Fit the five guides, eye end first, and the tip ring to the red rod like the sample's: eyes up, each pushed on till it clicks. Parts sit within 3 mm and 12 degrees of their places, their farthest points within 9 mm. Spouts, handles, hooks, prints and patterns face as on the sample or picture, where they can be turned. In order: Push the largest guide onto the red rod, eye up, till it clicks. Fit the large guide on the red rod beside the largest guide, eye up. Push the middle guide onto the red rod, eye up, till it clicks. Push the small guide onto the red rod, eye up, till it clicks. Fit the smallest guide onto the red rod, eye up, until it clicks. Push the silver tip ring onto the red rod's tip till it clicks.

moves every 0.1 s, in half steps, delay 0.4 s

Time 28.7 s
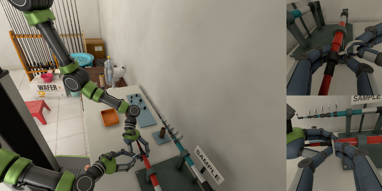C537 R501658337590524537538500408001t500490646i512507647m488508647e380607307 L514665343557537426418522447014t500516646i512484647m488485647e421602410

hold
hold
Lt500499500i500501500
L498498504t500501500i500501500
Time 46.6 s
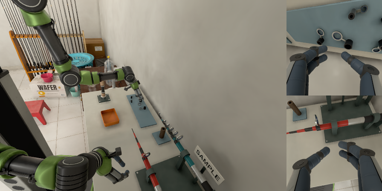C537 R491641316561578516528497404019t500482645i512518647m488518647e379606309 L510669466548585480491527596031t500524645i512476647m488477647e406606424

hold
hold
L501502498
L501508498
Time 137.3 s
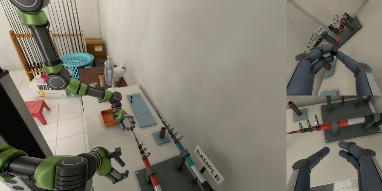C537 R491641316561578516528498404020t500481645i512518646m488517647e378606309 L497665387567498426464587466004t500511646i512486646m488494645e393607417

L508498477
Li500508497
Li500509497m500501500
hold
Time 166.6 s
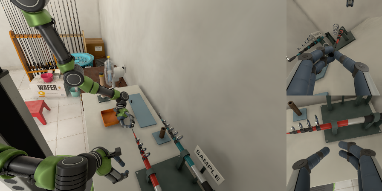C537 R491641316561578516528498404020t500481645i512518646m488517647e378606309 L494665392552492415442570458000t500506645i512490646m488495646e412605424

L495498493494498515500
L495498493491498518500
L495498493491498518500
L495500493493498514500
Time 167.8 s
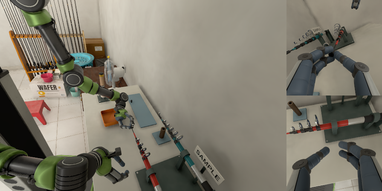C537 R491641316561578516528498404020t500481645i512518646m488517647e378606309 L494665390555494417433556452000t500506645i512490646m488495646e411605423

L505498487
L508498477504504500500
L511498470505502496500
L513500466506500489500
L512500468506500489500
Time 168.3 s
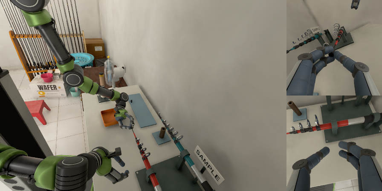C537 R491641316561578516528498404020t500481645i512518646m488517647e378606309 L494665389554495416431555453000t500506645i512490646m488495646e411605423

L510500473506500489500
L505498482
hold
hold
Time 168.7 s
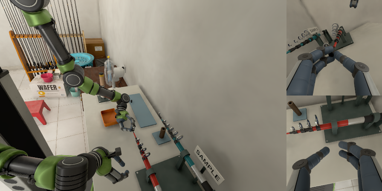C537 R491641316561578516528498404020t500481645i512518646m488517647e378606309 L496665384553496415432558455000t500506645i512490646m488495646e412605422

hold
hold
L500500500499500497500
hold
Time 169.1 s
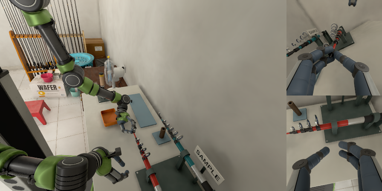C537 R491641316561578516528498404020t500481645i512518646m488517647e378606309 L497665382553496415434562456000t500506645i512490646m488495646e412605421

L500500500501500494500m500502499
L499498497501500494500
L501498494502500492500
L503498490503500490500
L505500487503500490500
L505500487503500490500
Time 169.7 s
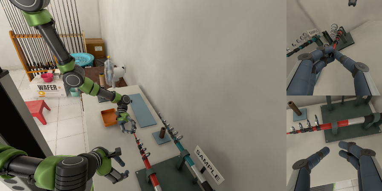C537 R491641316561578516528498404020t500481645i512518646m488517647e378606309 L497666382553495415435562456000t500506645i512490646m488495646e413604421

Lt500494497i500512494m500501499
hold
hold
hold
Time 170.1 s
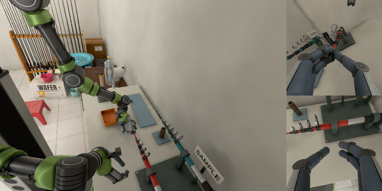C537 R491641316561578516528498404020t500481645i512518646m488517647e378606309 L498666381552493415438566457000t500506645i512490646m488495646e413604421

hold
hold
L499498493
L497498496
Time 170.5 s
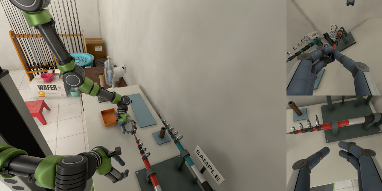C537 R491641316561578516528498404020t500481645i512518646m488517647e378606309 L498666380552492415440568457000t500506644i512489645m488495645e413604421

L496498498
L496498500
L497498496
L498498495
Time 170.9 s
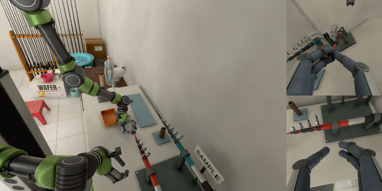C537 R491641316561578516528498404020t500481645i512518646m488517647e378606309 L498666380552492415440568457000t500506644i512489645m488495645e413604421

L502498492
L503498490
hold
hold
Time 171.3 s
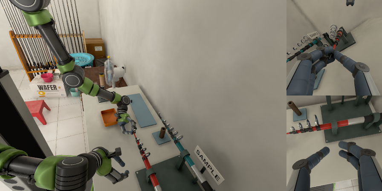C537 R491641316561578516528498404020t500481645i512518646m488517647e378606309 L498666380552493415440568457000t500506644i512490645m488495645e412605421

hold
hold
hold
hold
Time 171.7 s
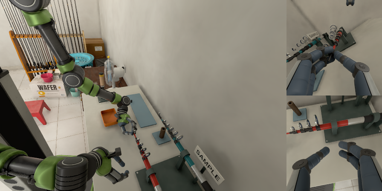C537 R491641316561578516528498404020t500481645i512518646m488517647e378606309 L498666379552493415440568458000t500506644i512490645m488495645e413604421

L497500501
hold
hold
L497498501
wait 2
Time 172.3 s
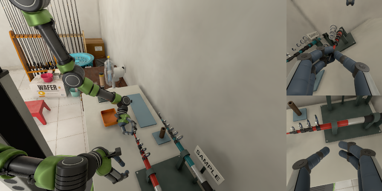C537 R491641316561578516528498404020t500481645i512518646m488517647e378606309 L498666379552493415440568458000t500507644i512490645m488495645e413604421

hold
L500498496504500497500t500495498i500511496m500500501
L504498488506502494500t500495499i500510497
L507498483509504491500t500496499i500509497m500499500
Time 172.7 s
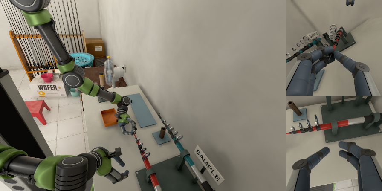C537 R491641316561578516528498404020t500481645i512518646m488517647e378606309 L498666379552493415440568458000t500507644i512490645m488495645e413605421

L509498480510506490500
L508498481509504491500
L507498488i500508497
L504498493504502497500t500494497i500506499m500502499
L503496499
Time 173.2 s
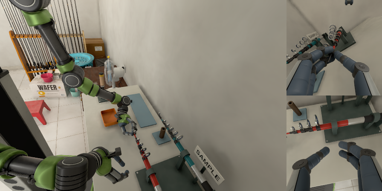C537 R491641316561578516528498404020t500481645i512518646m488517647e378606309 L498666378551493414442570460000t500507645i512490646m488495646e412605420

L504496502i500506498
L505496503t500495498
L507498504m500501500
L507498504
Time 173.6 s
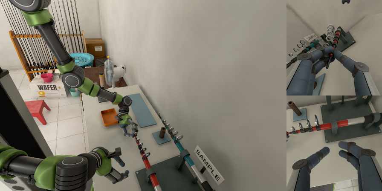C537 R491641316561578516528498404020t500481645i512518646m488517647e378606309 L500666376549495413443574464000t500507645i512489646m488495645e413604420

L509500505
L510500503
hold
Lm500499500
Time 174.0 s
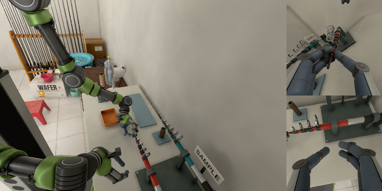C537 R491641316561578516528498404020t500481645i512518646m488517647e378606309 L500665376549495413443574464000t500507645i512489647m488496645e414604420

hold
hold
L507500504503498495500
L507500504505498491500
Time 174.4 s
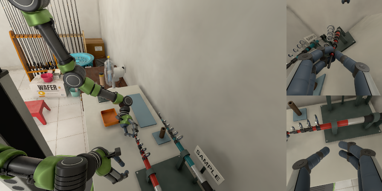C537 R491641316561578516528498404020t500481645i512518646m488517647e379606309 L500665376548495413443574465000t500508645i512490646m488496645e415604420

L509500505507498483500
L510500503509498480500
L510500503510498476500
L510500503511498474500
L509498505510498476500
